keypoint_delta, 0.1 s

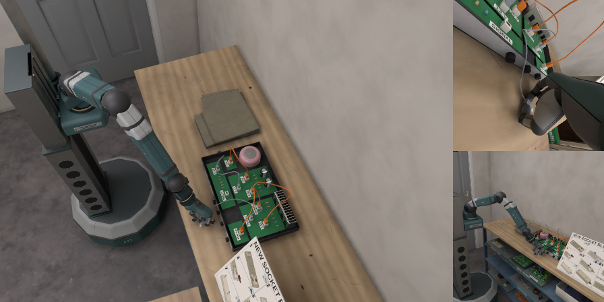R -100 1412 575, -9 95 -31, 95 -1 -32, 2, tips 18 34 106, 19 58 108, 7 44 65. Base. Camera 1410, 0 83 55, 100 0 0

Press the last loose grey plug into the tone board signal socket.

R499504507504493481496494487t500501500i500499500m500500500 B500500500
